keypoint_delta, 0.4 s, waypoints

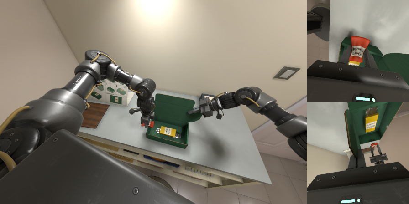R 232 515 390, -72 67 18, -27 -3 -96, 2. L -39 596 355, 0 100 0, 18 0 98, 39. Base. Camera 1572, 0 74 67, 100 0 0

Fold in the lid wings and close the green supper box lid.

R500499499499501496502501505 L600500480500500495500500505 B501500500
